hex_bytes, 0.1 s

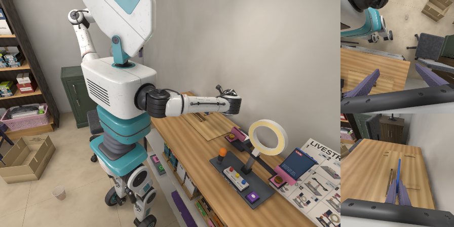R 311 586 992, -34 70 63, 88 0 48, 8. L -229 248 1066, 0 100 0, -75 0 66, 128. Base. Camera 720, 3 56 83, 100 -6 0

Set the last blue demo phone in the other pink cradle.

7C17D16F27FC716801FFF800800800800800800000800800800
